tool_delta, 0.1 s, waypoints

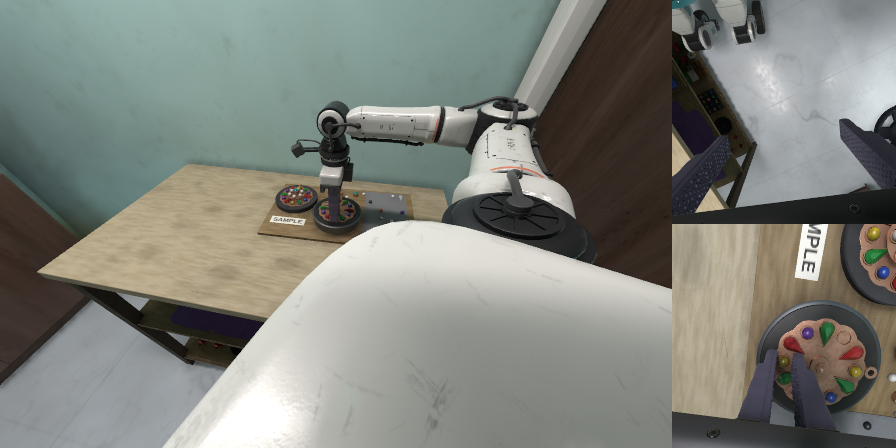R -4 417 487, 0 100 0, 15 0 99, 18. L -453 28 -183, 0 100 0, -49 0 -87, 128. Base. Head -61 43. Camera 483, 0 68 73, 100 0 0

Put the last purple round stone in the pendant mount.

R500500494500500500500 L500500500 B500500500 E501500
